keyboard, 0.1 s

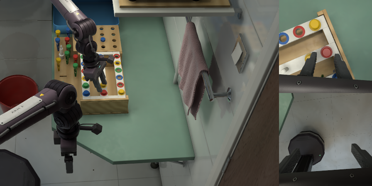R -107 1254 798, 0 100 0, 10 0 -99, 110. L -22 1441 1262, 32 94 -12, -35 0 -94, 37. Base. Camera 2317, 7 76 65, 100 -9 0

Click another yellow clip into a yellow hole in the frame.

L> a15 r2 w13
